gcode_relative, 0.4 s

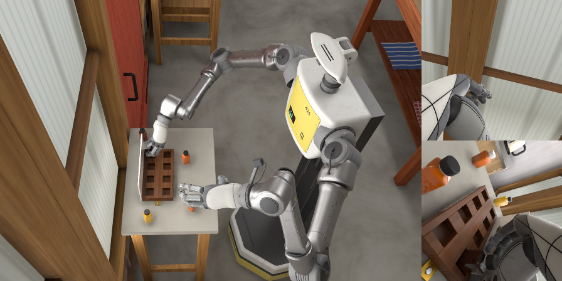R 687 -215 82, 56 -9 -83, 18 98 1, 38, tips 14 23 134, 26 77 135, 6 77 135, -11 45 64. L 586 281 610, 20 -73 -66, -98 -18 -9, 104, tips 9 10 133, 25 -112 135, 7 -113 135, -11 -113 131. Camera 755 815 1640, -18 -54 -82, -97 25 5

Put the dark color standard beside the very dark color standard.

T1 G91 G1 X-3.2 Y-41.1 Z35.4 A-0.4 B-3.2 C9.2 S37.4
T1 M100 (thumb) 0.7 1.4 0.0
T1 M100 (middle) 1.0 0.5 0.0
T1 M100 (ring) 0.1 -0.6 3.3
T2 G91 G1 X-0.6 Y0.0 Z0.3
